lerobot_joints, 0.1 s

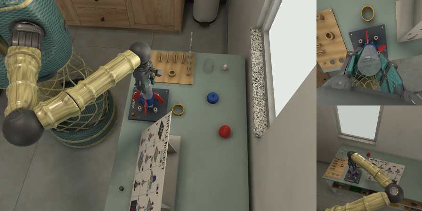R joints 157 70 24 123 -74 -79 85, 562 -424 188, 0 1 -100, -71 -71 -1, 47. Torso joints 594. Base. Camera 577 -1101 1236, 2 47 -88, 99 -16 -6
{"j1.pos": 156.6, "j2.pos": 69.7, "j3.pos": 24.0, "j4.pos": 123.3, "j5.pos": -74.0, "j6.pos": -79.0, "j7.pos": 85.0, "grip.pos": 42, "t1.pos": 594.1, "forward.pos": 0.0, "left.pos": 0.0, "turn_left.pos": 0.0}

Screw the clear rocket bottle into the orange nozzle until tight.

{"j1.pos": 157.9, "j2.pos": 68.8, "j3.pos": 22.0, "j4.pos": 123.2, "j5.pos": -73.1, "j6.pos": -77.7, "j7.pos": 109.7, "grip.pos": 37, "t1.pos": 594.6, "forward.pos": 0.0, "left.pos": 0.0, "turn_left.pos": 0.0}
